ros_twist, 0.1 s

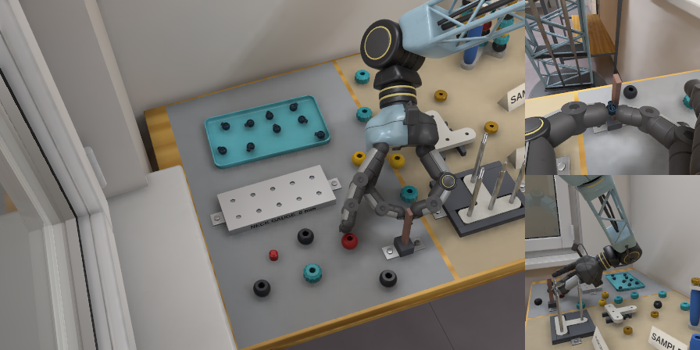R 502 189 847, -88 17 -45, 19 98 0, 7, tips 0 -17 158, 30 95 176, 0 14 161, -30 95 176. Base. Camera -47 462 1715, 62 -6 -78, -19 -98 -8

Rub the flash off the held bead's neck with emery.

twist: {linear: {x: 0.001, y: 0.001, z: 0.040}, angular: {x: 0.00, y: 0.00, z: 0.00}}
gripper: {position: 0.000}
thumb: {thumb_x: 0.000, thumb_y: 0.000, thumb_z: 0.000}
index: {index_x: 0.000, index_y: 0.000, index_z: 0.000}
middle: {middle_x: 0.000, middle_y: 0.000, middle_z: 0.000}
ring: {ring_x: 0.000, ring_y: 0.000, ring_z: 0.000}
cmd_vel: {linear: {x: 0.000, y: 0.000}, angular: {z: 0.00}}
